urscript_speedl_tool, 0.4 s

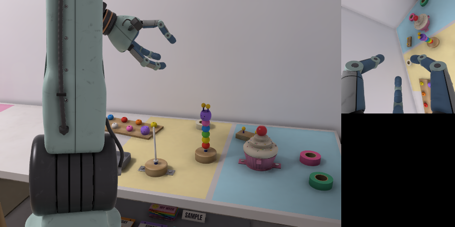R -30 186 892, 80 55 24, -56 83 -2, 65, tips 0 -43 147, 34 20 147, -34 20 147. Base. Camera 475, -1 37 93, 100 4 0

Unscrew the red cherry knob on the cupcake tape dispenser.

speedl(in_tool([0.035, -0.101, 0.105, -0.17, 0.08, 1.55]), a=5)
rq_move(160)
set_thumb([0.000, 0.009, -0.001])
set_index([-0.001, -0.002, -0.001])
set_middle([0.004, -0.002, -0.001])
set_base([0.000, 0.000, 0.000])
